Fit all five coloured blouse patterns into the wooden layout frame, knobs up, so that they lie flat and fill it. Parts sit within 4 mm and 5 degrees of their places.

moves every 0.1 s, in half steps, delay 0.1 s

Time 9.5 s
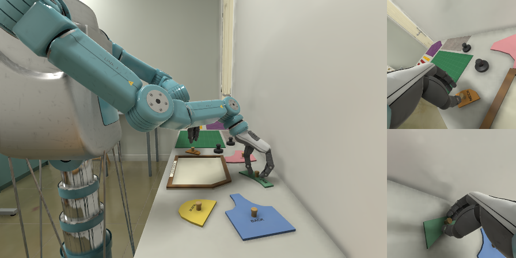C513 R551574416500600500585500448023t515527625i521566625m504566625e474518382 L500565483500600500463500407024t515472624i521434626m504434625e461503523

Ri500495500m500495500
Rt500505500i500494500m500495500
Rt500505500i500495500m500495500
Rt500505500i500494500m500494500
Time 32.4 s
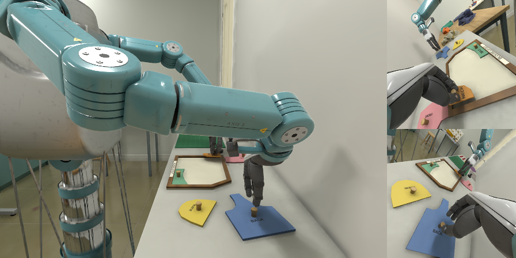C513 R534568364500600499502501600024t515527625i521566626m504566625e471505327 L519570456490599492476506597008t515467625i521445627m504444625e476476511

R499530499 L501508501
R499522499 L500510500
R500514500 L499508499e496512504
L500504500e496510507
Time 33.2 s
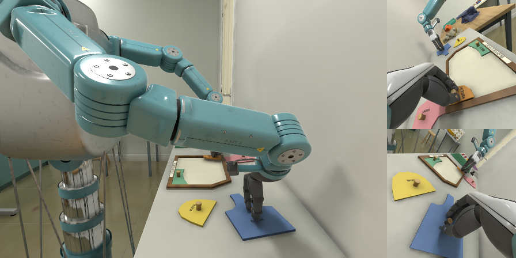C513 R534574364500600499502501600024t515527625i521566626m504566625e471506329 L520572457489599492474505596008t515467625i521445627m504444625e475479511

L499508496511500491500e503490497
L499506496510500493500e501492499
L499504499507500496500
hold
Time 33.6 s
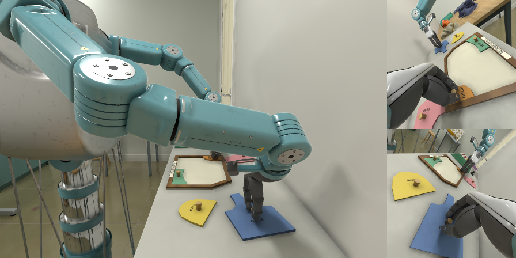C513 R534574364500600499502501600024t515527625i521566626m504566625e471506329 L520573457494600500474499597008t515467625i521445627m504444625e476477511

hold
L501500499
hold
hold
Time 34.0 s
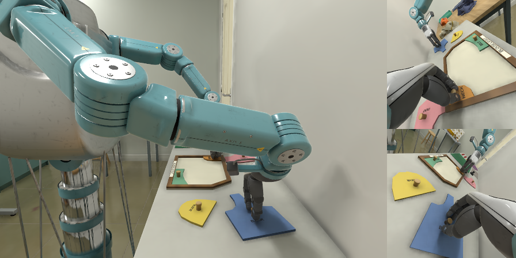C513 R534574364500600499502501600024t515527625i521566626m504566625e471506329 L520573457495600500474498597008t515467625i521445627m504444625e476477510

hold
Rt500506500i500494500m500495500 Lt500497499i500503499e494506509
L500498500t500499500i500499500
Ri500494500m500495500 L500498500t500501500m500499500
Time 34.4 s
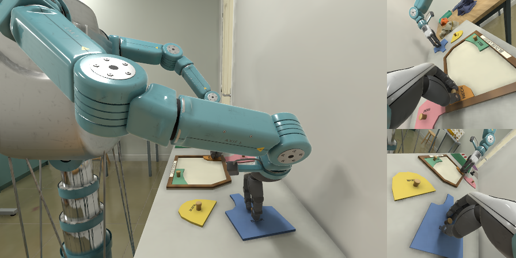C513 R534574364500600499502501600019t515530625i521563626m504564625e471506329 L520573457495600500474498597008t515467625i522445627m504444625e476478511

Rt500505500i500494500m500495500 L500496500t500502500i500498500m500498500
Rt500505500i500494500m500495500 Lt500502500i500498500m500497500
Rt500505500i500494500m500495500 Lt500503500i500497500m500496500
Rt500500499i500498499m500495500 Lt500507499i500489499m500492500
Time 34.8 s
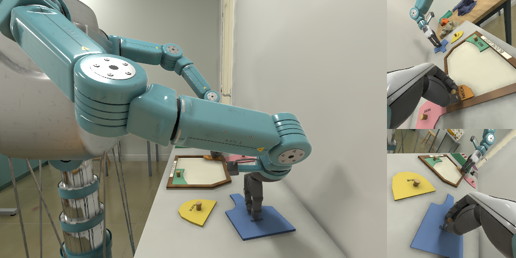C513 R534574364500600499502501600008t515534625i522557626m504558625e471506329 L520573457495600500474498597012t515469625i522442627m504441625e476477511

Rt500503499i499496499m500499500 Lt501504499i500491499
Rt501506498i499496498m500500499
Li500498500
Lt500499500
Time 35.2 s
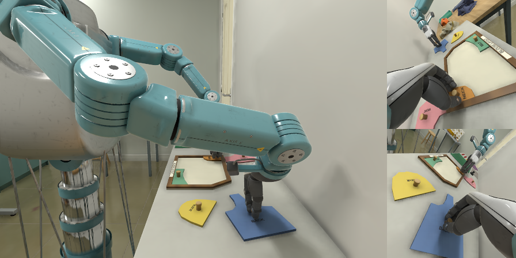C513 R534575364500600499502501600007t515534625i521556626m504557625e471506329 L520573457495600500474498597025t515473624i522433626m504434625e476477511

Rm500499500
hold
Le494512511
Le490522518
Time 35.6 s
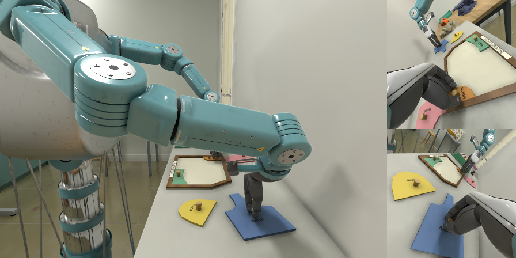C513 R534575364500600499502501600007t515535625i521556626m504557625e471506329 L520573457495600500474498597024t515473624i522433626m504434625e475478512

Le487528521
Le486528520
Le485530518
Le483532517
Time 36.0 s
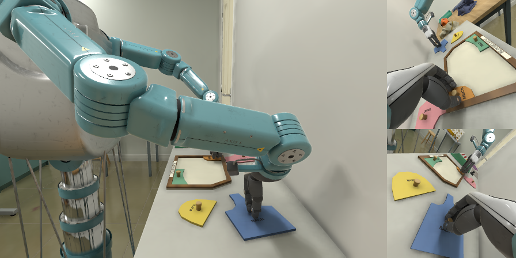C513 R534574364500600499502501600007t515535625i521556626m504557626e471506329 L520573457495600500474498597024t515473624i522433626m504434625e473484517

Le482536516
Le480538514
Le480540511
Le479544507
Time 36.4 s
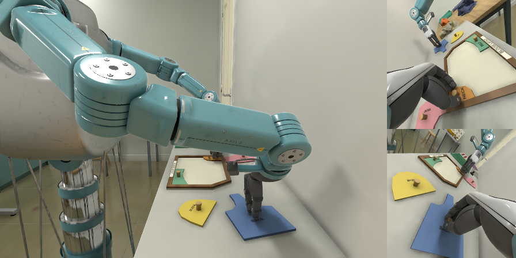C513 R534575364500600499502501600007t515535625i521556626m504557626e471506329 L520573457495600500474498597024t515473624i522433626m504434625e469492519

Le479544504
Le479542502
Rt500505499m500499499 Le477544497
Le476546493
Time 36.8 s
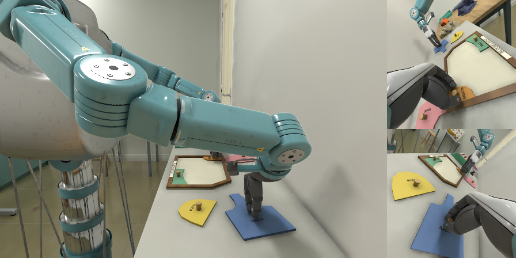C513 R534575364500600499502501600007t515535625i521556626m504557625e471506329 L520573457494600500474498597024t515473624i522433626m504434625e464501520

Le477546489
Le477546486
Le477546480
Le477544475
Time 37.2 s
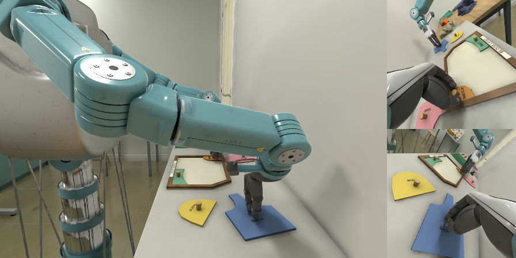C513 R534575364500600499502501600007t514535625i521556626m504557625e471506329 L520573457494600500474498597024t515473624i522433626m504434625e460511517

Le479542470
R500498500 L500498500e480540469
R500484500 L500484500e487524482
R500462500500502500500 L501466501500498500500
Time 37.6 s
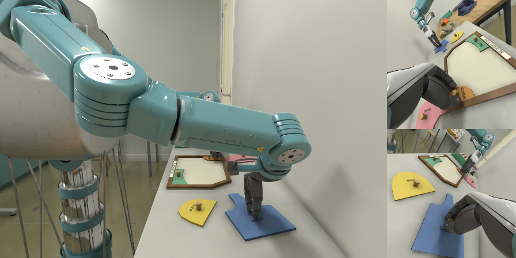C513 R534573364500600499502501600007t514535625i521556626m504557625e471506328 L520571457494600500474498597024t515473624i522433626m504434625e456518512

R496436510500506500500 L510446501500490500500
R490420521500512500500 L521434504500482500500e507488507
R483438537500524500500 L533448507500472497500
R478470551500534500500 L540472508500466497500
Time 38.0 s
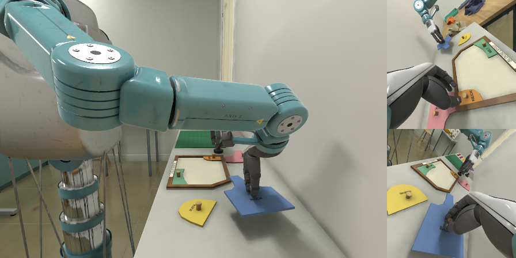C513 R533560368500600499512501599007t514535625i521556626m504557625e467502321 L524560458495600500462499593024t515473624i522433626m504434625e457516513

R472494560501538499500 L544492510500462497500
R473498561501538499500 L545498508500462497500
R472500562503540500500 L544500507501462499500
R472500562503540500500 L544500510501460499500
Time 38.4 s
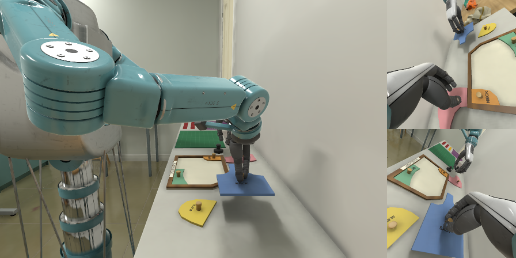C513 R528559381501600499539501592007t514535625i521556626m504557625e463503317 L533559459497600499438499579024t515473624i522433626m504434625e458516511

R472500562501540499500 L544500510501460496500
R473500564501538499500 L544500510501462496500
R473500564503538497500 L544500510503462497500e511500472
R473502561501540499500 L545500508503462497500e505514446
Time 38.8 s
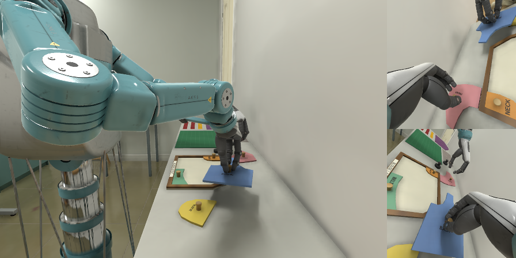C513 R522559394502600499562499578007t514535625i521556626m504557625e461508320 L543559461499600499419499558024t515473624i522433626m504434625e460515507

R475500560501540499500 L541508507501464499500e500524426
R473500561501540499500 L534518505501468499500e498522422
R473500561501540499500 L521528504501478499500e498512445
R475500562500540497500 L509530503501488499500e497506472
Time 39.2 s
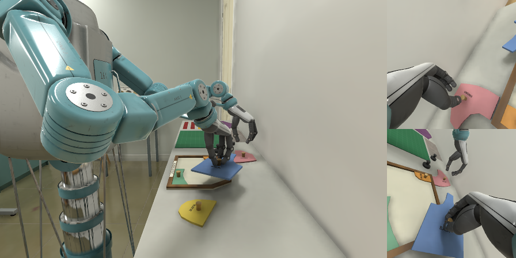C513 R517559407503600499582498557007t514535625i521556626m504557625e461517329 L550562462499600499408500539024t515473624i522433626m504434625e460519493

R475500562500540497500 L503522503e499504490
R473500561500540497500
R473500561499538499500
R473500561499538499500e502530589
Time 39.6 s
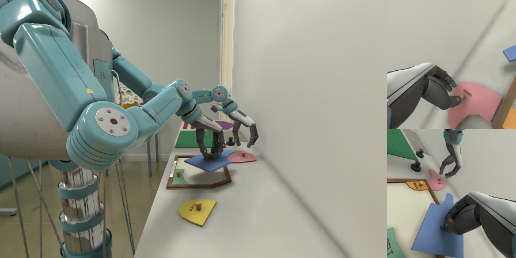C513 R512559420504600498595497531007t514535625i521556626m504557625e461526346 L551565463500600500407500537024t515473624i522433626m504434625e460519492

R472500562500540497500e499524592
R473500564500540497500
R473500564499538499500
R473502561499538499500
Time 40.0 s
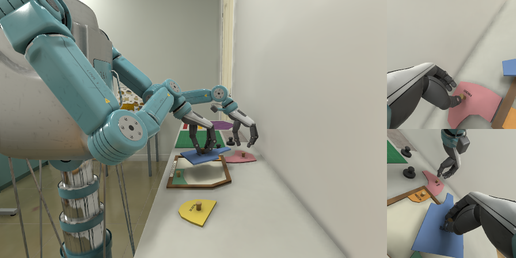C513 R507559433504600497600496503007t514535625i521556626m504557625e461531366 L551565462500600500407500537024t515473624i522433626m504434625e460519492

R475504560499538499500
R473506558499536499500e491494589
R478520551500530500500e502484566
R486538537501522499500e509482542
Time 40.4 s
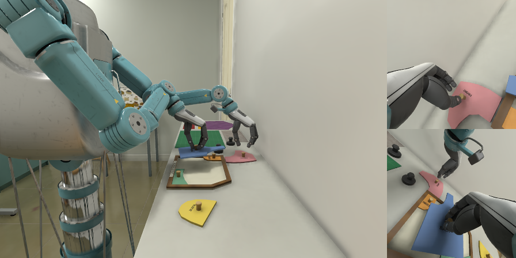C513 R502561446504600495597495477007t514535625i521556626m504557625e459530384 L550565463500600500407500537024t515473624i522433626m504434625e460519492

R493542518501512499500e510488518
R496534507500504500500e507496504
R499520499e504498499
R500508500500500500500e501500499
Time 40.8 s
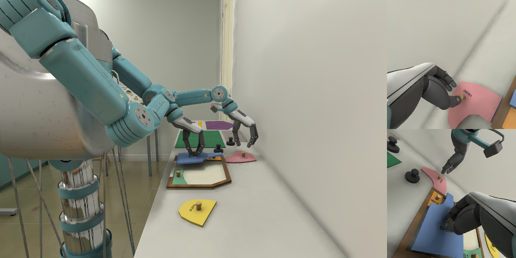C513 R501568448504600495596495471007t514535625i521556626m504557625e461528386 L551565462500600500407500537024t515473624i522433626m504434625e460519492

hold
R500500500
L500500500
hold
hold
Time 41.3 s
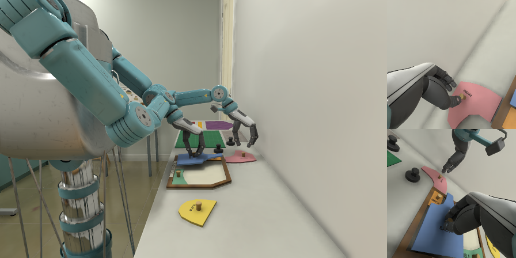C513 R501569448504600495596494471007t514535625i521556626m504557625e461529386 L550565462500600500407500537024t515473624i522433626m504434625e460520492

R500504500500502503500
R501506499500506506500e507492504
R501506501500506506500
R501504501500504503500e513490501
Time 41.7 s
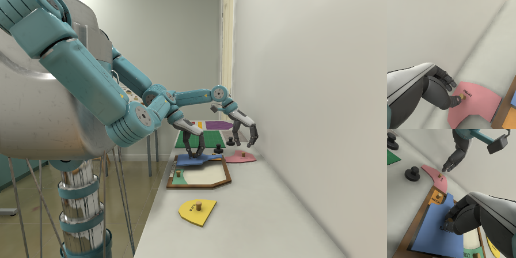C513 R501570448502600495595497469007t514535625i521556626m504557625e461528387 L550565463500600500407500537024t515473624i522433626m504434625e460519492

R500508500e513492499
R501510499e511494497
R500508500e508494497
R500504500e510494499
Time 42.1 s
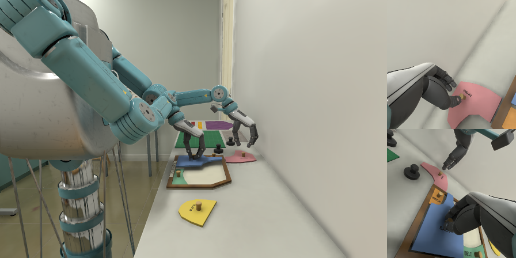C513 R501571448501600495595498468007t514535625i521556626m504557625e464526386 L550565462500600500407500537024t515473624i522433626m504434625e460519492

R497502503e510492501
R496502504501500501500e510492501
R497504503501500504500e510492499
R500508500503500506500e510494493
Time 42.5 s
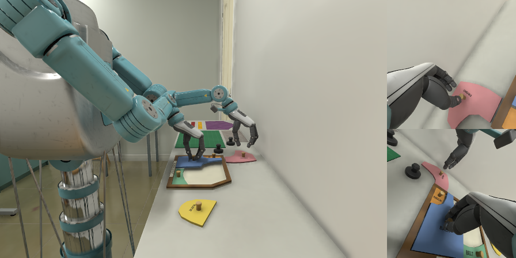C513 R500572449500600495595498468007t514535625i521556626m504557625e466524386 L550565462500600500407500537024t515473624i522433626m504434625e460519492

R501508499504500507500e510496490
R501506499506500506500e510494490
R501504499e510492493
R501502499e510492499
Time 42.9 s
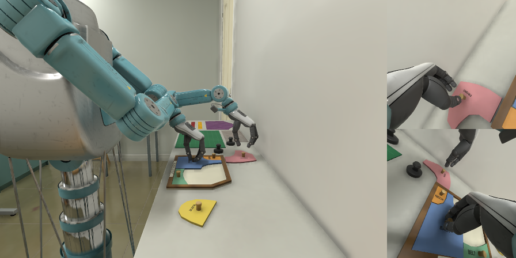C513 R500574448496600499595503468007t514535625i521556626m504557625e468523384 L551565462500600500407500537024t515473624i522433626m504434625e460519492

Rt502505499
hold
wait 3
Rt501503499i500498500
R500498500t500499500i500499500m500499500e508492500
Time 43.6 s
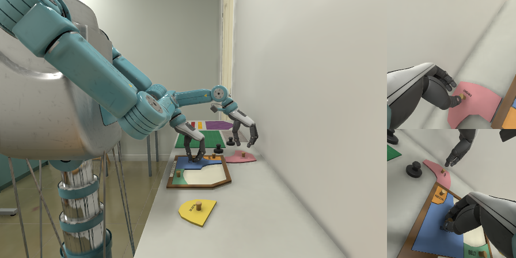C513 R500574448496600499595503468007t515535625i521556626m504557625e469523384 L550565462500600500407500537024t515473624i522433626m504434625e460520492

R500496500i500501500m500501500e514486500
Rt500498500i500502500m500502500e514488500
R500498500t500498500i500503500m500503500
Rt500497500i500503500m500504500
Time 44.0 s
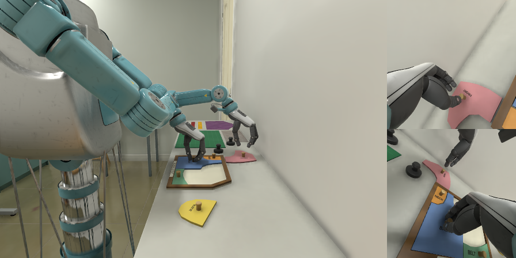C513 R500573448496600499595503468010t514533625i521558626m504559625e471521384 L550565462500600500407500537024t515473624i522433626m504434625e460520492

Rt500494500i500510499m500508500
Ri500508499
Rm500504500
Ri500501500
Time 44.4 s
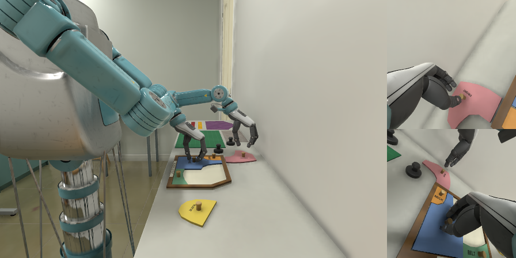C513 R500573448496600499595503468023t514528625i521566625m504566625e471521384 L550565462500600500407500537024t515473624i522433626m504434625e460520492

hold
hold
R500482500e513486501
R500462500e525474497
R501440487500496500500e531470483
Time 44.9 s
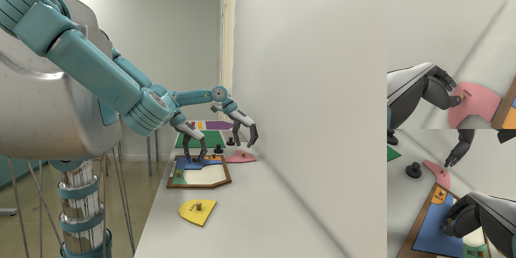C513 R500571448496600499595503468024t514527625i521566625m504566625e474518384 L550565462500600500407500537024t515473624i522433626m504434625e460520492

R501430467500490500500
R504448436500480500500
R505478409500472500500
R506496397499468499500e515486371
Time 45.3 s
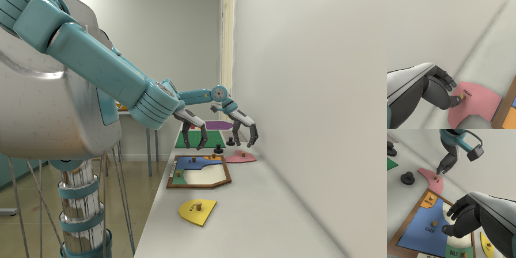C513 R501559439497600499597503478024t514527625i521566625m504566625e478515368 L550565463500600500407500537024t515473624i522433626m504434625e460519492

R506498394499468499500e505476367
R505498395500468500500e494468367
R505500395501468501500e474468364
R505500395500468500500e461466369
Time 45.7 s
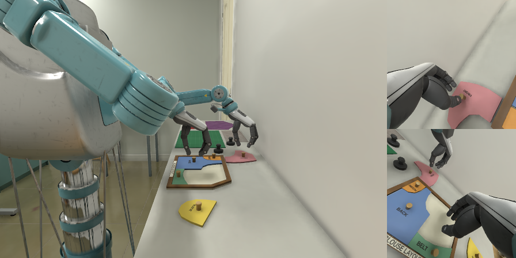C513 R501559417498600498600502502024t514527625i521566625m504566625e476509340 L550565462500600500407500537024t515473624i522433626m504434625e460520492

R506500394500468500500e451454373
R506500397500468500500e446440379
R508498395500470500500e437432387
R506498394501470499500e430428400
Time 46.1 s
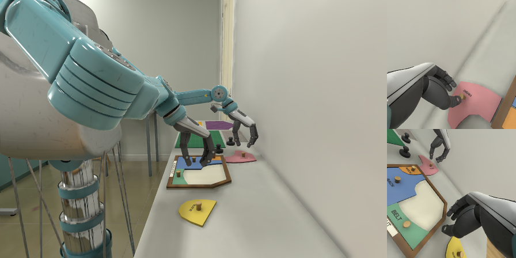C513 R502559395499600498597501525024t514527625i521566625m504566625e464497315 L550565462500600500407500537024t515473624i522433626m504434625e460519492

R505502398501470499500
R505510409501472501500
R504518428501478501500
R503524458501488499500
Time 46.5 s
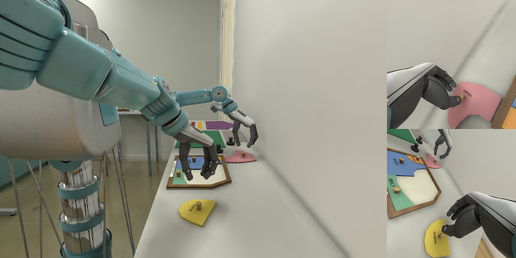C513 R502560375500600499590501544024t514527625i521566625m504566625e450485301 L550565462500600500407500537024t515473624i522433626m504434625e460520492

R501528484500496500500
R500520497
hold
R500500500500500500500
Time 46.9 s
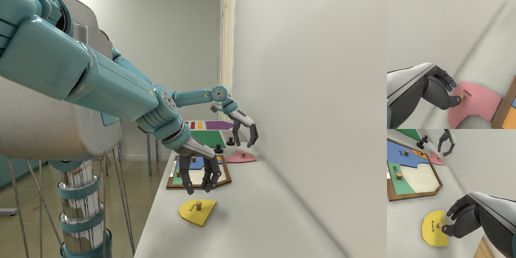C513 R503564371500600499588501548024t514527625i521566625m504566625e449486301 L551565462500600500407500537024t515473624i522433626m504434625e460520492

hold
hold
L500484500
L500470500500502500500
L500470500500512500500
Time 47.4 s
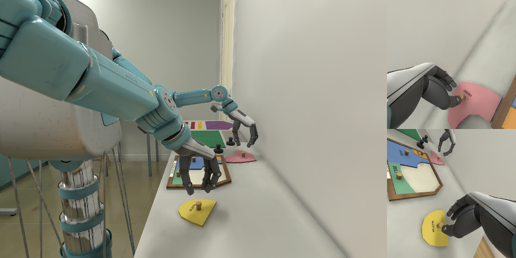C513 R503564371500600499588501548024t514527625i521566625m504566625e449486301 L550562462500600500407500537024t515473624i522433626m504434625e460519492

L500482500500522500500
L500502500500524500500
L500520500500520500500e507486513
L500526500
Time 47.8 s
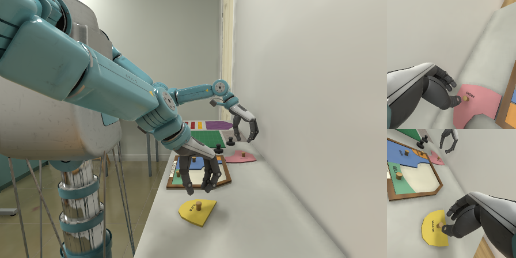C513 R503564371500600499588501548024t514527625i521566625m504566625e450486301 L550561462500600500413500550024t515473624i522433626m504434625e462517494

L500524503500504500500
L499518501
hold
hold
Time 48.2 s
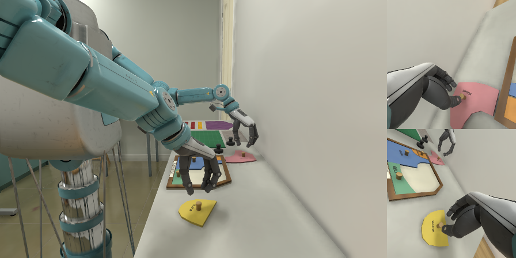C513 R503564371500600499588501548024t514527625i521566625m504566625e450486301 L550565463500600500415500553024t515473624i522433626m504434625e462517495

hold
hold
L501516499
L501532499
L500538500
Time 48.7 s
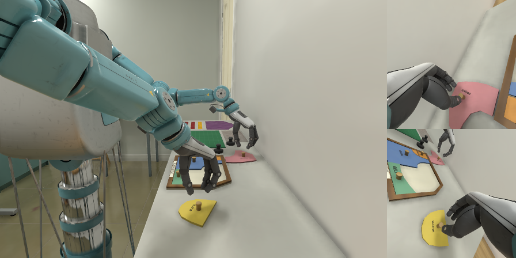C513 R503564371500600499588501548024t514527625i521566625m504566625e450486301 L551568462500600500415500553024t515473624i522433626m504434625e462517494

L500534500e504496504
L500528500
L500522503
L500512500
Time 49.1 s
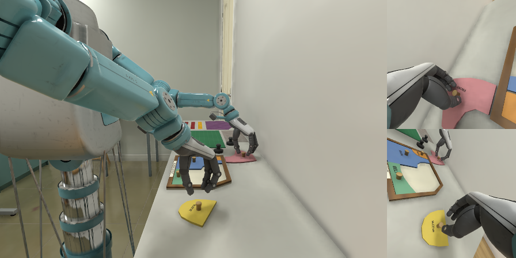C513 R503564371500600499588501548024t514527625i521566625m504566625e450486301 L550574463500600500415500553024t515473624i522433626m504434625e462516494

hold
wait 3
Lt500496500i500506499m500505500
hold
Lt500496500i500506500
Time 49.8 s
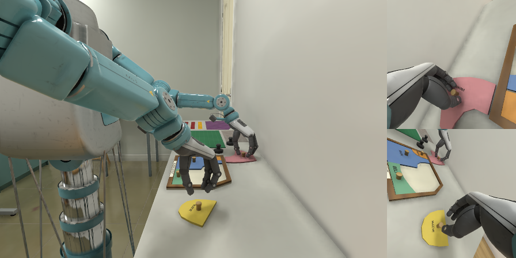C513 R503564371500600499588501548024t514527625i521566625m504566625e450486301 L551575463500600500415500553020t515471624i522436625m504436625e462516494

Lt500496500i500504500m500505500
Lt500496500i500504500m500505500
Li500505500m500505500
Lt500496500i500505500m500505500
